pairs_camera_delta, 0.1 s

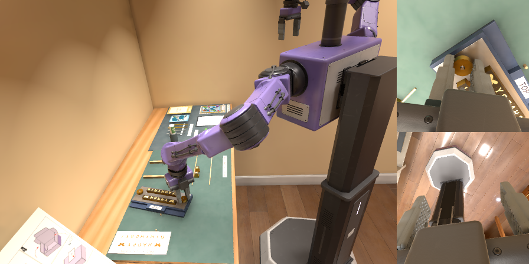R 437 -468 1167, 11 86 50, 83 -36 43, 94. L -58 251 931, 11 86 51, -89 31 -33, 24. Base. Camera 729, -11 -86 -50

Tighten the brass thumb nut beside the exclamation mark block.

R: position x=+0 y=+0 z=+0 | L: position x=+1 y=+0 z=+0 rotation rx=+3.0 ry=+27.0 rz=+15.9 grip=-24 | base forward=+0 left=+0 turn_left=+0.0
